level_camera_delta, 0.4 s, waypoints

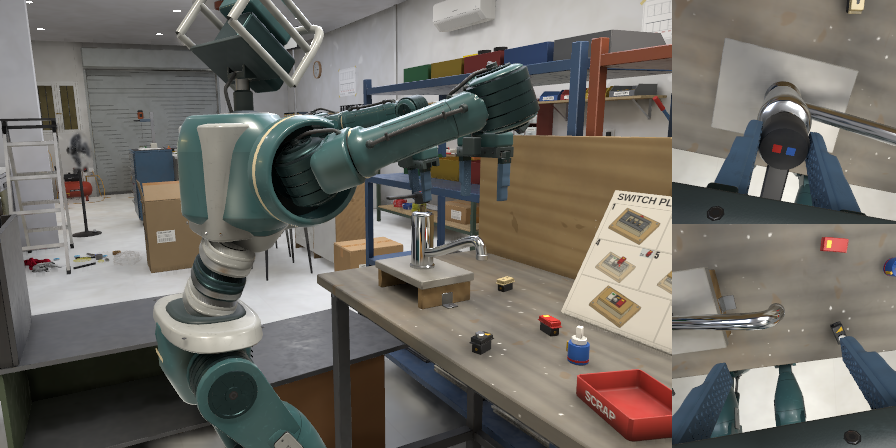R 297 149 1070, 0 100 -1, 50 -1 -87, 90. L 205 181 1283, 12 99 7, 42 1 -91, 36. Base. Camera 1232, 0 19 98, 100 3 0

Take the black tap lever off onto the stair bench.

R499500502 L489482521499500501490 B500500500
